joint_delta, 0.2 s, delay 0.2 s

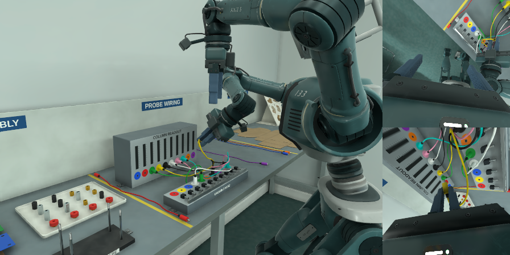R joints 106 8 -101 116 -118 100 62, 431 -5 191, 68 -19 -70, -46 63 -62, 13. L joints 151 44 -119 105 134 -98 53, 362 206 377, 0 0 -100, 0 -100 0, 110. Torso joints 356. Base. Camera 288 905 450, 19 -96 -22, -98 -20 1

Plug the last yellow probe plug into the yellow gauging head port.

R460319509329469506866488 B500500500
